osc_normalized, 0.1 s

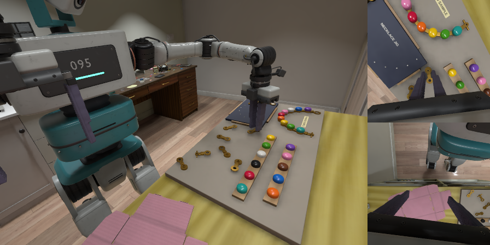R 305 -139 1053, 0 0 -100, 0 100 0, 128. L 409 467 861, 0 0 -100, 95 -31 0, 20. Base. Camera 666 -126 1221, -67 58 -47, 69 71 -10

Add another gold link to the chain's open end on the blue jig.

[0.000, 0.000, 0.000, 0.000, 0.000, 0.000, -1.00, 0.002, -0.001, -0.018, 0.000, 0.000, 0.000, 0.99, 0.000, 0.000, 0.000]
